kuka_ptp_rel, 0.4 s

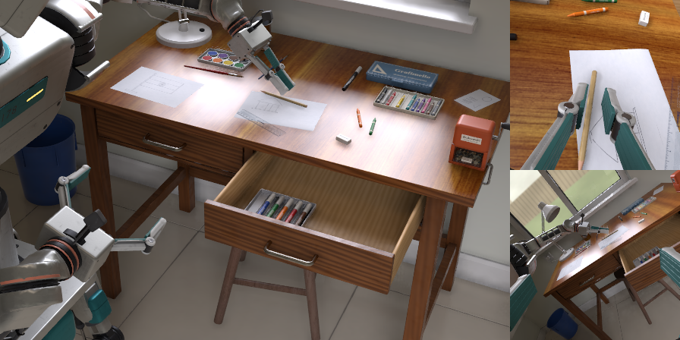R joints 48 28 -6 122 -95 90 -38, 499 -97 1007, -4 100 -7, 91 1 -41, 144. L joints 114 121 -105 96 -65 48 -69, 445 746 796, 75 -13 -64, -17 -99 0, 20. Torso joints 145. Camera 1147 -1016 1823, -33 75 -57, 91 42 2

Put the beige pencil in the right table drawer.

L: PTP_REL {A1 0.36, A2 -0.22, A3 -1.76, A4 -0.05, A5 0.49, A6 -2.35, A7 0.89}
L: GRIP(15.7)
